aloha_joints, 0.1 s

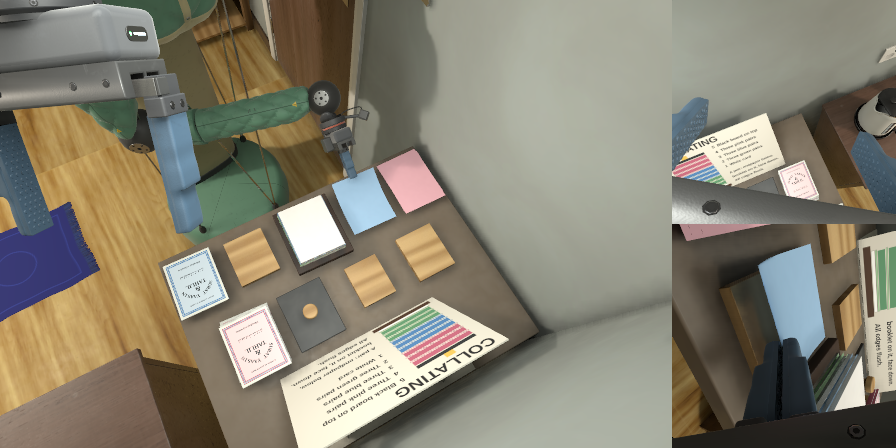R joints 2 -5 -56 99 -54 -81 -23, 560 204 855, 81 -20 -55, 53 -13 84, 1. L joints 120 13 -90 96 80 -67 43, 760 -239 1591, 62 -38 -69, -67 -71 -21, 110. Torso joints 873. Base. Camera 946 -195 1859, -28 25 -93, 64 77 2
[2.089, 0.229, -1.566, 1.677, 1.399, -1.164, 0.744, 1.00, 0.034, -0.086, -0.980, 1.725, -0.942, -1.418, -0.399, 0.01, 0.873, 0.000, 0.000, 0.000]

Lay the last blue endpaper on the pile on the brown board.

[2.089, 0.228, -1.567, 1.677, 1.399, -1.164, 0.745, 1.00, 0.073, -0.054, -1.039, 1.735, -1.074, -1.408, -0.346, 0.00, 0.874, 0.000, 0.000, 0.000]
